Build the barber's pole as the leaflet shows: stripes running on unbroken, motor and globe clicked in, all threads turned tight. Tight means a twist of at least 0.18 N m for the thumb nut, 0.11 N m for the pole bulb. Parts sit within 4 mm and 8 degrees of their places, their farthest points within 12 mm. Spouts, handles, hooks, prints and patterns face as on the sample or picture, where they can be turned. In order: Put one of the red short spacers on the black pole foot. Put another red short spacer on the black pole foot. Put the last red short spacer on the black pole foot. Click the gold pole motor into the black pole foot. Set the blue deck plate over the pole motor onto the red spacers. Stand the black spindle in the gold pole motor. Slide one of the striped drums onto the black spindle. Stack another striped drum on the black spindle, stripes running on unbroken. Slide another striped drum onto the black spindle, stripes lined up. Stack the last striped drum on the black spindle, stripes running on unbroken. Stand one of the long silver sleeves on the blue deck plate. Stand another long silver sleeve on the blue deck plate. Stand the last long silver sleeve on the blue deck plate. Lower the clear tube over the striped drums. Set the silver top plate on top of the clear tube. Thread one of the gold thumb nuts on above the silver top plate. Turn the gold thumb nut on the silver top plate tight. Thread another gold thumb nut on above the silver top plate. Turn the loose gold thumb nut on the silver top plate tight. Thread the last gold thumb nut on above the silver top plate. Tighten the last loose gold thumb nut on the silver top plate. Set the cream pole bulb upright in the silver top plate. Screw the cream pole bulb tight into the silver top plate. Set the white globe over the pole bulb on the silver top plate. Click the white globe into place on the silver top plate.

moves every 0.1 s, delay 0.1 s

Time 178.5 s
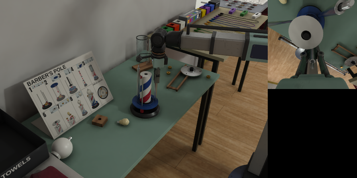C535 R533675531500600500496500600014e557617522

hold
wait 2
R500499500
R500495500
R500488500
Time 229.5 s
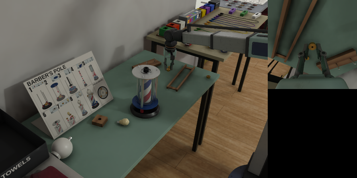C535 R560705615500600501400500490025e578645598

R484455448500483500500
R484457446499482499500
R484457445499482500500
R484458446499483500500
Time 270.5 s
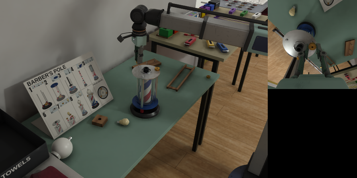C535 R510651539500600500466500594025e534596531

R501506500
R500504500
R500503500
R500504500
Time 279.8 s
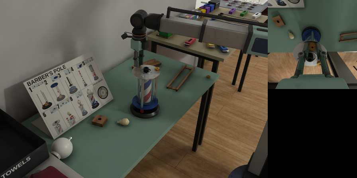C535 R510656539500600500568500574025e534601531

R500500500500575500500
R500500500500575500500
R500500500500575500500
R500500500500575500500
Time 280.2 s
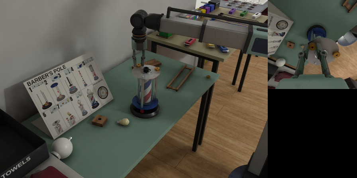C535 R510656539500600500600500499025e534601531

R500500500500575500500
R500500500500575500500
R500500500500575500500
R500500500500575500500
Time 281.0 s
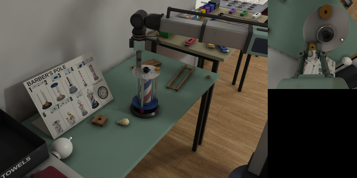C535 R510656539500600500494500400025e534601530

hold
hold
hold
R500500500500477500510
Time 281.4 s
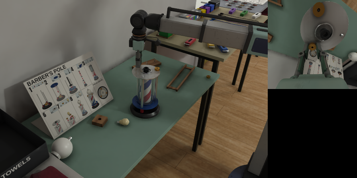C535 R510656539500600500485500401025e534601530

R500500500500454500507
R500500500500434500500
R500500500500428500500
R500500500500426500500
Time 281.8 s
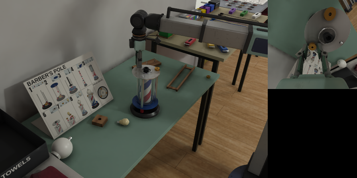C535 R510656539500600500523500403032e534601530

R500500500500425500500
R500500500500425500500
R500500500500425500500
R500500500500425500500
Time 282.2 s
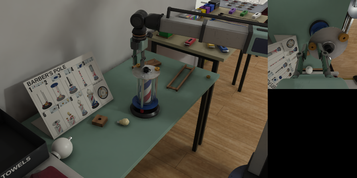C535 R510656539500600500587500451032e534601530

R500500500500425500500
R500500500500425500500
R500500500500425500500
R500500500500425500500
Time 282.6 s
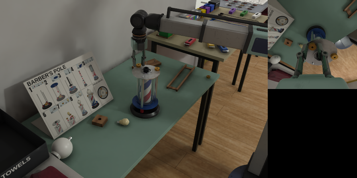C535 R510656539500600500595500532032e534601531

R500500500500425500500
R500500500500425500500
R500500500500425500500
R500500500500425500500
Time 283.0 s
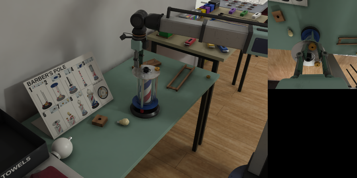C535 R510656539500600500540500592032e534601531

R500500500500425500500
R500500500500425500500
R500500500500425500500
R500500500500425500500
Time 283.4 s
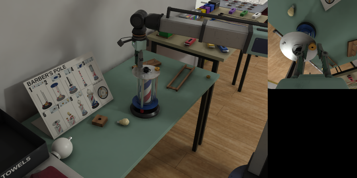C535 R510656539500600500459500591032e534601531

R500500500500425500500
R500500500500425500500
R500500500500425500500
R500500500500425500500
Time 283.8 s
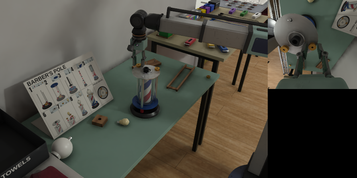C535 R510656539500600500405501530032e533601531

R500500500500425501500
R500500500500425501500
R500500500500429500500
R500500500500448500500
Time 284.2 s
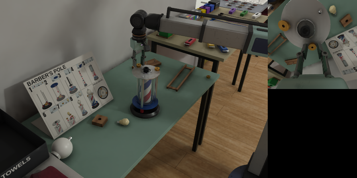C535 R510656539500600500414500449032e534601531

hold
R500500500500489500500
hold
hold
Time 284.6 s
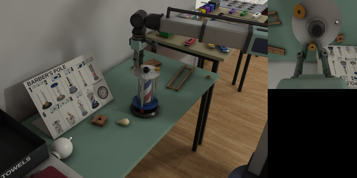C535 R510656539500600500445500417032e534601530

hold
R500500500500523500480
R500500500500546500500
R500500500500566500500
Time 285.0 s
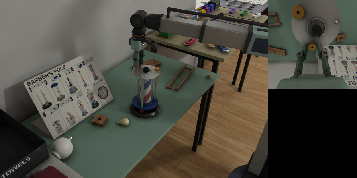C535 R510656539500600500437500423031e534601530

R500500500500573500500
R500500500500575500500
R500500500500575500500
R500500500500575500500
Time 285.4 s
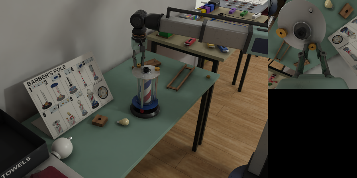C535 R510656539500600500400500491025e534601530

R500500500500575500500
R500500500500575500500
R500500500500575500500
R500500500500575500500
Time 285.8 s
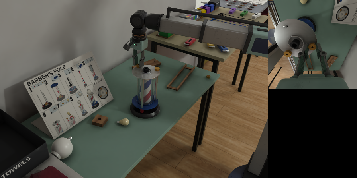C535 R510656539500600500427500568025e534601531

R500500500500575500500
R500500500500575500500
R500500500500575500500
R500500500500575500500
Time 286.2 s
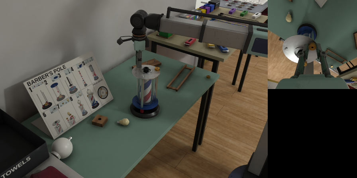C535 R510656539500600500501500600025e534601531

R500500500500575500500
R500500500500575500500
R500500500500575500500
R500500500500575500500
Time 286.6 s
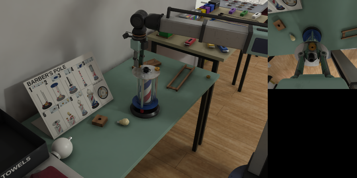C535 R510656539500600500575500566025e534601531

R500500500500575500500
R500500500500575500500
R500500500500575500500
R500500500500575500500
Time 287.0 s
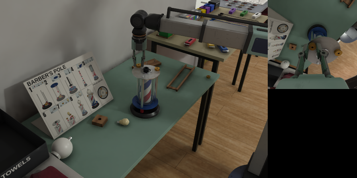C535 R510656539500600500599500488025e534601530

R500500500500575500500
R500500500500575500500
R500500500500575500500
R500500500500575500500
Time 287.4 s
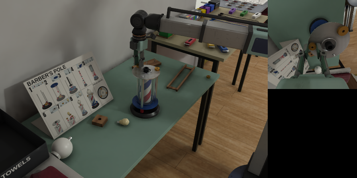C535 R510656539500600500558500419025e534601530

R500500500500571500500
R500500500500552500500
hold
R500500500500511500500
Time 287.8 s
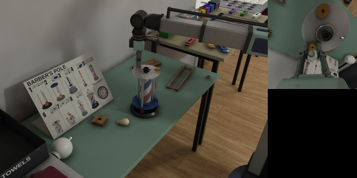C535 R510656539500600500490500401025e534601530

hold
hold
hold
R500500500500477500510
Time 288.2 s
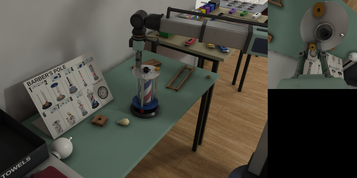C535 R510656539500600500485500401025e534601530

R500500500500454500507
R500500500500434500500
R500500500500428500500
R500500500500426500500
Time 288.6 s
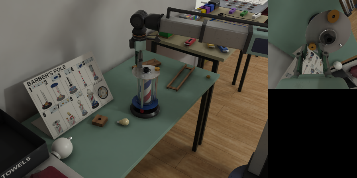C535 R510656539500600500532500405032e534601530

R500500500500425500500
R500500500500425500500
R500500500500425500500
R500500500500425500500
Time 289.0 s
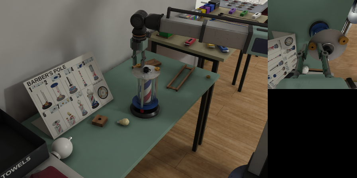C535 R510656539500600500592500460032e534601530

R500500500500425500500
R500500500500425500500
R500500500500425499500
R500500500500425499500
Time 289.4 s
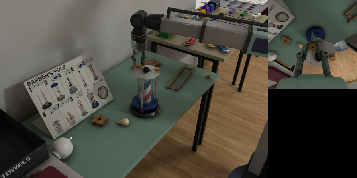C535 R510656539500600500591500542032e534601530

R500500500500425500500
R500500500500425500500
R500500500500425500500
R500500500500425500500
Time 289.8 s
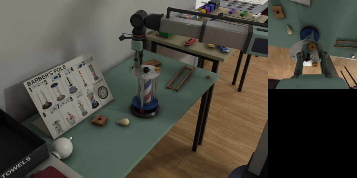C535 R510656539500600500530500595032e534601531

R500500500500425500500
R500500500500425500500
R500500500500425500500
R500500500500425500500
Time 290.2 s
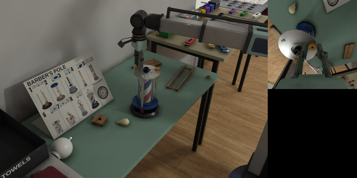C535 R510656539500600500449500586032e534601530

R500500500500425500500
R500500500500425500500
R500500500500425500500
R500500500500425500500
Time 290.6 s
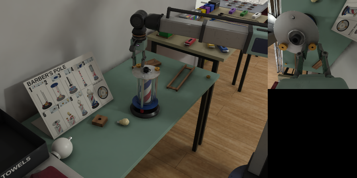C535 R510656539500600500402500520032e534601530

R500500500500425500500
R500500500500425500500
R500500500500429500500
R500500500500448500500
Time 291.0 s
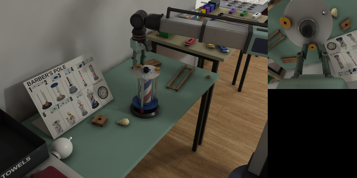C535 R510656539500600500419500441032e534601530

hold
R500500500500489500500
hold
hold
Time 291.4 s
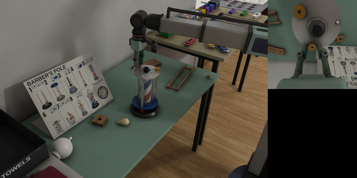C535 R510656539500600500445500416032e534601530

hold
R500500500500523500480
R500500500500546500500
R500500500500566500500
R500500500500573500500
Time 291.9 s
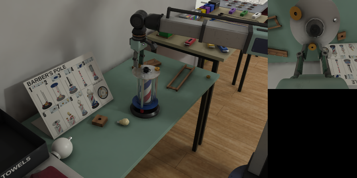C535 R510656539500600500430500428032e534601530

R500500500500574500500
R500500500500575500500
R500500500500575500500
R500500500500575500500
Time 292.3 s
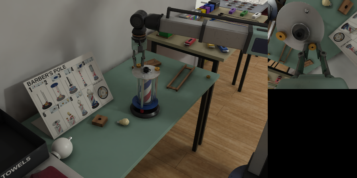C535 R510656539500600500400500501025e534601530

R500500500500575500500
R500500500500575500500
R500500500500575500500
R500500500500575500500
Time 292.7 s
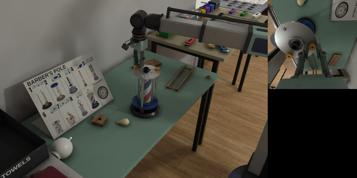C535 R510656539500600500434500575025e534601531

R500500500500575500500
R500500500500575500500
R500500500500575500500
R500500500500575500500
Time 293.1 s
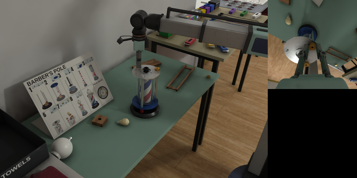C535 R510656539500600500512500599025e534601531

R500500500500575500500
R500500500500575500500
R500500500500575500500
R500500500500575500500
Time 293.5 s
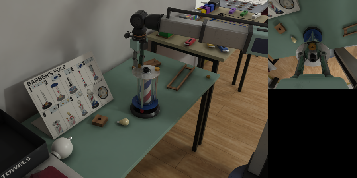C535 R510656539500600500581500558025e534601531

R500500500500575500500
R500500500500575500500
R500500500500575500500
R500500500500575500500
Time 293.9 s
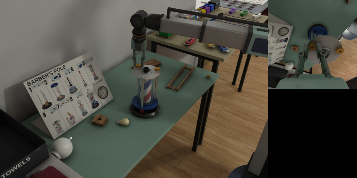C535 R510656539500600500598500478025e534601530

R500500500500575500500
R500500500500575500500
R500500500500575500500
R500500500500572500500
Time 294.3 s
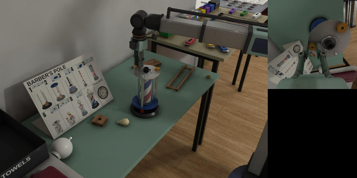C535 R510656539500600500549500413025e534601530

R500500500500552500500
R500500500500529500500
R500500500500511500500
hold
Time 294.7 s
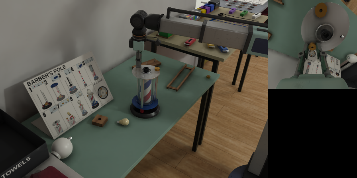C535 R510656539500600500487500401025e534601530

hold
hold
R500500500500494500510
R500500500500486500507
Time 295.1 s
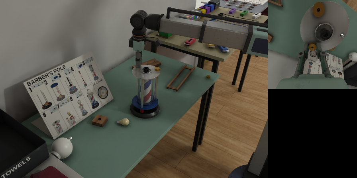C535 R510656539500600500484500401025e534601530

R500500500500466500500
R500500500500448500500
R500500500500433500500
R500500500500428500500
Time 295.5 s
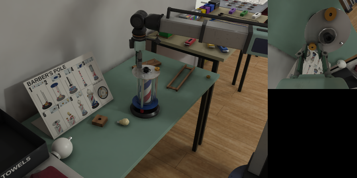C535 R510656539500600500523500403032e534601530

R500500500500426500500
R500500500500425500500
R500500500500425500500
R500500500500425500500
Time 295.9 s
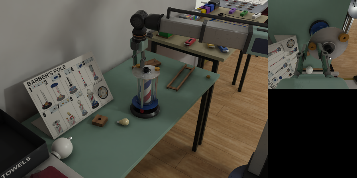C535 R510656539500600500587500451032e534601530

R500500500500425499500
R500500500500425499500
R500500500500425500500
R500500500500425500500
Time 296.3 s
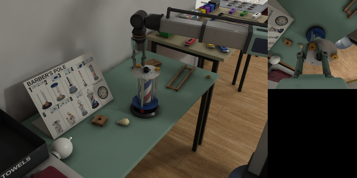C535 R510656539500600500595500532032e534601530

R500500500500425500500
R500500500500425500500
R500500500500425500500
R500500500500425500500
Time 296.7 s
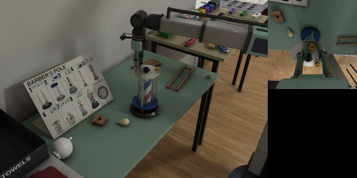C535 R510656539500600500540500592032e534601530

R500500500500425500500
R500500500500425500500
R500500500500425500500
R500500500500429500500
